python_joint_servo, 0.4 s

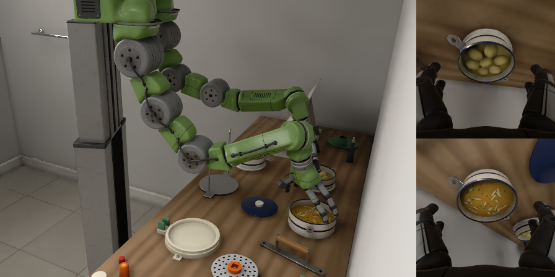R joints 16 24 6 88 149 128 4, 612 -285 94, 31 17 -94, -49 87 0, 126, tips 18 -89 137, 18 89 137, -18 89 137, -18 -89 137. L joints -19 21 45 34 149 93 70, 678 1 93, 36 -7 -93, 20 98 0, 126, tips 18 86 140, 18 -86 139, -18 -86 139, -18 86 139. Torso joints 738. Base. Camera 341 -1305 724, -4 92 -39, 100 6 3
right.servo_j([0.280, 0.418, 0.097, 1.537, 2.606, 2.232, 0.071])
right.gripper.move(0.126)
right.move_thumb(0.018, -0.089, 0.137)
right.move_index(0.018, 0.089, 0.137)
right.move_middle(-0.018, 0.089, 0.137)
right.move_ring(-0.018, -0.089, 0.137)
left.servo_j([-0.340, 0.359, 0.787, 0.599, 2.598, 1.632, 1.224])
left.gripper.move(0.126)
left.move_thumb(0.018, 0.086, 0.140)
left.move_index(0.018, -0.086, 0.139)
left.move_middle(-0.018, -0.086, 0.139)
left.move_ring(-0.018, 0.086, 0.139)
torso.move(0.738)
base.move(0.000, 0.000, 0.000)

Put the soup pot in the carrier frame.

right.servo_j([0.247, 0.445, 0.032, 1.454, 2.706, 2.040, 0.183])
right.move_index(0.018, 0.090, 0.136)
right.move_middle(-0.018, 0.090, 0.136)
right.move_ring(-0.018, -0.090, 0.136)
left.servo_j([-0.334, 0.467, 0.622, 0.539, 2.659, 1.475, 1.283])
